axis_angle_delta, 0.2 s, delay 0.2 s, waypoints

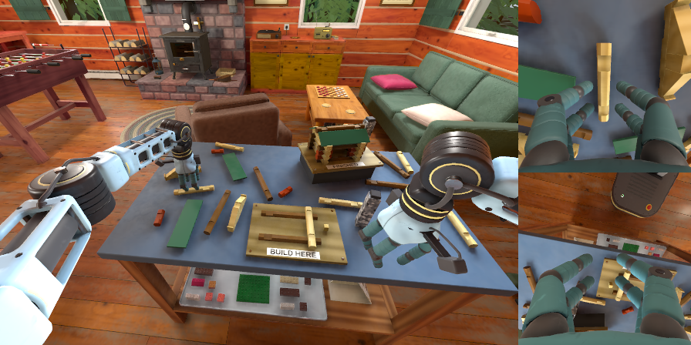R 396 -174 190, 1 -1 -100, -34 94 -1, 32, tips 19 -24 131, 19 24 131, -19 24 131, -19 -24 131. L 618 388 50, 6 3 -100, 91 40 7, 31, tips 19 23 131, 19 -24 131, -19 -24 131, -19 24 131. Base. Head 13 40. Camera 136 20 574, 74 18 -65, 23 -97 0

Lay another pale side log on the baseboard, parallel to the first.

right position: 0.0 0.0 0.0; rotation: 0.53 0.59 -0.61 0.7; gripper: 3.2; thumb: 0.0 0.1 0.0; index: 0.0 0.0 0.0; middle: 0.0 0.0 0.0; ring: 0.0 -0.1 0.0
left position: 0.1 -0.1 -3.1; rotation: 0.64 0.03 -0.77 0.1; gripper: 3.1; thumb: 0.0 0.0 0.0; index: 0.0 0.0 0.0; middle: 0.0 0.0 0.0; ring: 0.0 0.0 0.0
